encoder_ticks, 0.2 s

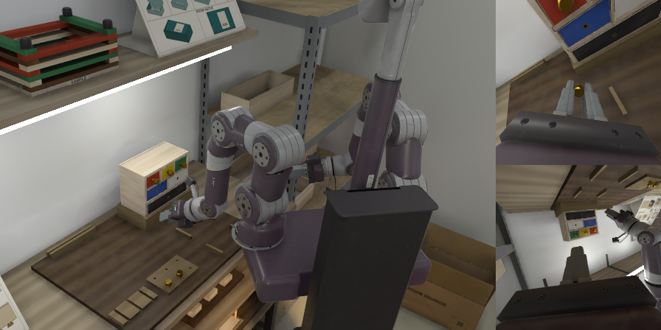R joints 4 24 49 99 -80 -73 10, 421 0 211, 26 93 -26, -96 28 1, 0. L joints 26 -13 96 92 18 -48 139, 357 390 109, 58 54 -61, 24 -83 -51, 19. Torso joints 769. Base. Camera -866 490 1042, 83 -23 -51, -22 -97 8
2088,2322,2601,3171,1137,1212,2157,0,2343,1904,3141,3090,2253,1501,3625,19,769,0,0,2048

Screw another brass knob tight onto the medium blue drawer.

2088,2323,2601,3170,1137,1212,2157,0,2278,2008,3149,3031,2300,1334,3667,0,769,0,0,2048
